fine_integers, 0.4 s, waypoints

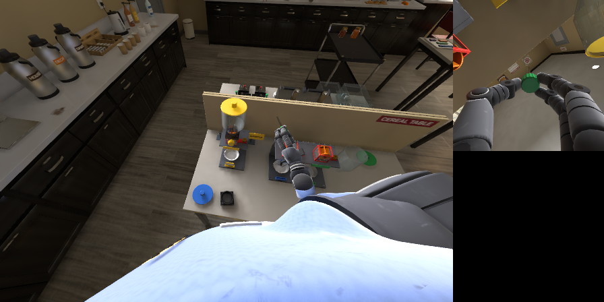R 531 -436 352, 98 -17 7, 8 76 64, 24, tips 0 -23 176, 15 24 178, -15 23 177. Base. Head -15 56. Camera 121 -27 929, 54 -14 -83, -26 -97 0
53137,-43550,35218,6363,13740,4294,2449,0,-2341,17586,1517,2441,17751,-1517,2275,17742,0,0,0,-2605,9767

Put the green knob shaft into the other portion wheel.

41458,-48802,30089,5524,13885,-644,949,0,-426,16876,1517,663,17152,-1517,829,17252,-3,-2,0,-2603,9766
